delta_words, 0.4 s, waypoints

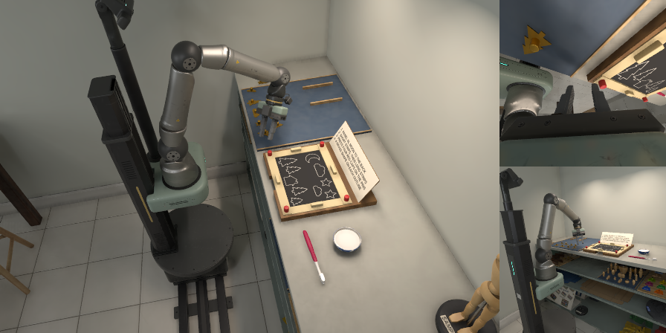R -11 938 1099, -29 82 -49, 79 -9 -61, 32. Base. Camera 1010, -6 71 70, 100 8 0

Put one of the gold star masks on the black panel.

R left 16 down 2 away 81 tipaway 10 cw 19 tipright 13 B500500500
